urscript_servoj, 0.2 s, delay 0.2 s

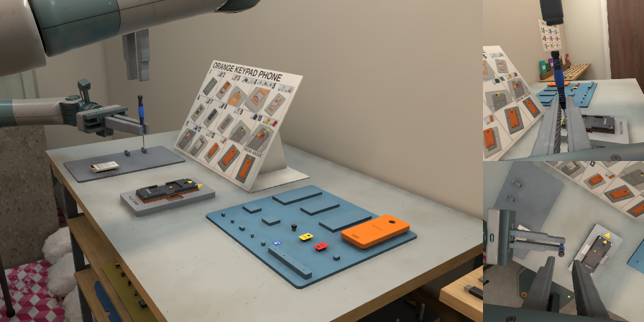R joints 103 30 -83 105 -76 100 -98, 559 -111 267, -1 0 -100, -9 -100 0, 28. L joints 54 30 -71 96 142 -36 97, 565 -102 136, -8 -100 -5, -100 8 0, 9. Torso joints 708. Base. Camera -183 -811 402, 82 47 -33, 50 -87 0
servoj([1.7910, 0.5223, -1.4463, 1.8252, -1.3203, 1.7495, -1.7145]) # right
rq_move(199) # right
servoj([0.9390, 0.5320, -1.2325, 1.6746, 2.4741, -0.6227, 1.6982]) # left
rq_move(237) # left
set_torso([0.708])
set_base([0.000, 0.000, 0.0000])

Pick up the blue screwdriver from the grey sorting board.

servoj([1.7707, 0.5165, -1.4545, 1.8238, -1.3492, 1.7325, -1.7194]) # right
rq_move(193) # right
servoj([0.9393, 0.5327, -1.2325, 1.6758, 2.4740, -0.6223, 1.6983]) # left
rq_move(255) # left
set_base([0.000, 0.000, 0.0001])
